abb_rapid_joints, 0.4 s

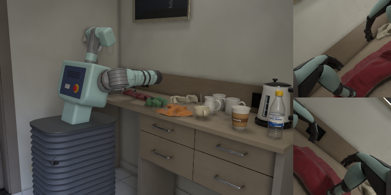R joints 101 22 -79 100 59 -115 145, 574 97 913, 49 11 -86, 87 -10 48, 71, tips 13 -3 105, 18 81 105, 3 81 105. L joints 62 84 -52 122 38 -46 92, 595 232 906, 43 -24 -87, -87 12 -47, 63, tips 12 -1 105, 18 -77 105, 3 -77 106. Torso joints 146. Base. Camera -797 -1386 1259, 68 70 -20, 72 -70 2
T_ROB_R: MoveAbsJ [101.0,22.1,-78.5,99.7,58.6,-115.4,145.0], vmax, fine, tool0;
T_ROB_R: g_MoveTo 70.9;
T_ROB_R: Set_thumb [12.8,-2.7,104.6];
T_ROB_R: Set_index [17.9,80.7,105.3];
T_ROB_R: Set_middle [3.2,80.9,105.3];
T_ROB_L: MoveAbsJ [62.1,84.1,-52.0,122.3,38.0,-45.7,91.6], vmax, fine, tool0;
T_ROB_L: g_MoveTo 63.4;
T_ROB_L: Set_thumb [12.3,-1.2,104.5];
T_ROB_L: Set_index [17.8,-77.5,105.4];
T_ROB_L: Set_middle [3.1,-76.9,105.7];
Set_torso [145.6];
Set_base [0.0,0.0,0.0];

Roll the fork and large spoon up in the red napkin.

T_ROB_R: MoveAbsJ [99.4,19.8,-82.4,102.0,52.8,-123.6,152.4], vmax, fine, tool0;
T_ROB_R: Set_thumb [12.9,-2.6,104.6];
T_ROB_R: Set_index [17.8,80.9,105.3];
T_ROB_R: Set_middle [3.2,81.1,105.3];
T_ROB_L: MoveAbsJ [49.4,82.9,-44.3,125.3,16.6,-42.8,101.2], vmax, fine, tool0;
T_ROB_L: Set_thumb [12.4,-1.6,104.5];
T_ROB_L: Set_index [17.8,-77.1,105.3];
T_ROB_L: Set_middle [3.1,-77.1,105.7];
Set_base [-0.1,0.0,0.0];
